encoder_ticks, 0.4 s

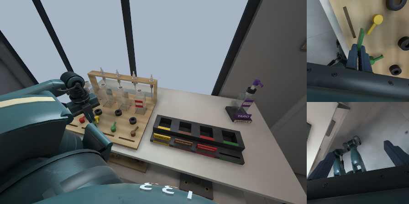R joints 141 74 -111 114 -66 111 -118, 339 -351 1151, 0 0 -100, -34 -94 0, 110. L joints 107 124 -111 121 -102 89 83, 199 524 900, -1 1 -100, 99 -11 -1, 5. Torso joints 396. Base. Head 39 40. Camera 95 54 1333, 59 48 -65, 64 -77 0
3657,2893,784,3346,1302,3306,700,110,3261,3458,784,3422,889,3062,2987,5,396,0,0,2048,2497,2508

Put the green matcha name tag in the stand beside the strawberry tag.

3655,2895,783,3348,1300,3304,700,110,3287,3280,695,3550,891,3031,2968,0,398,0,0,2048,2496,2508
